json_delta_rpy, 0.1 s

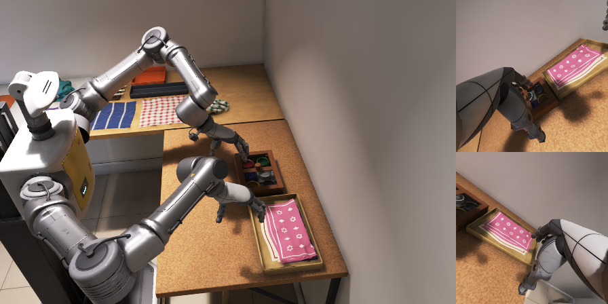R 627 -249 968, 3 0 -100, 100 -2 3, 104, tips 9 -10 133, 25 112 135, 7 112 136, -12 113 132. L 623 13 969, 3 0 -100, -100 2 -3, 104, tips 9 10 133, 25 -112 135, 7 -112 135, -12 -113 132. Base. Camera 543 -986 1805, 6 78 -63, 99 -11 -4

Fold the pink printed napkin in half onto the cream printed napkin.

{"right": {"position": {"x": -12.1, "y": 1.6, "z": 1.4}}, "left": {"position": {"x": -11.5, "y": 7.3, "z": 1.5}}}
